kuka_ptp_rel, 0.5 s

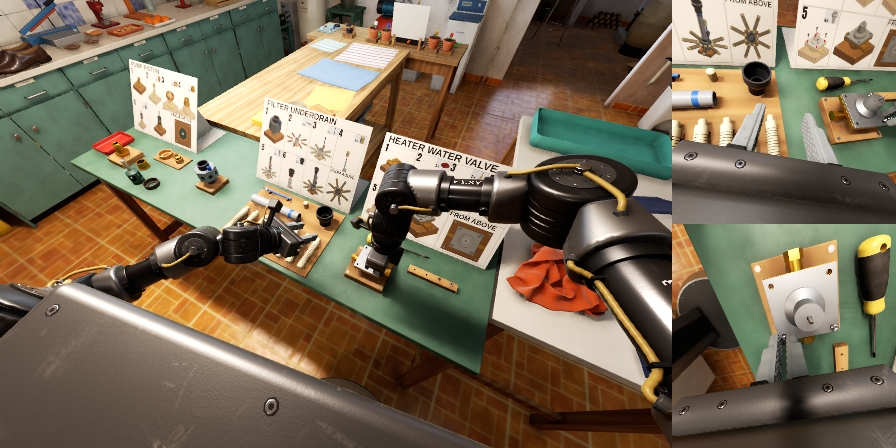R joints 84 -5 -109 84 -71 -3 -81, 467 21 89, 0 0 -100, 99 -17 0, 8. L joints 7 48 -29 126 -25 -44 -120, 494 237 130, 74 -36 -57, -44 -90 0, 46. Torso joints 814. Base. Camera 122 24 703, 58 20 -79, 32 -95 0

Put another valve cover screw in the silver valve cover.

R: PTP_REL {A1 -1.12, A2 -0.32, A3 -0.81, A4 -1.54, A5 0.88, A6 -0.46, A7 -1.10}
R: GRIP(0.0)
L: PTP_REL {A1 0.12, A2 -0.05, A3 -0.04, A4 -0.16, A5 -0.10, A6 0.06, A7 0.06}
